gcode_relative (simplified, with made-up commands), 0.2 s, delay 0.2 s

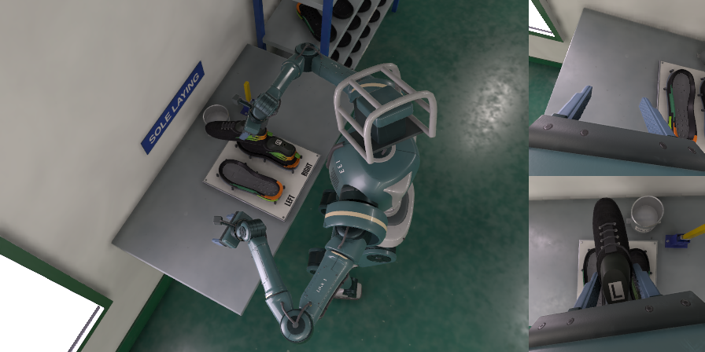R 474 -112 224, 42 -1 -91, -1 -100 1, 53. L 459 250 183, 59 -16 -79, -26 -97 0, 82. Base. Camera 110 713 1715, 15 -40 -90, -97 -24 -6

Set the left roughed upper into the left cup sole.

T1 G91 G1 X-26.1 Y14.3 Z-19.1 A0.3 B-0.2 C-4.5 S43.7
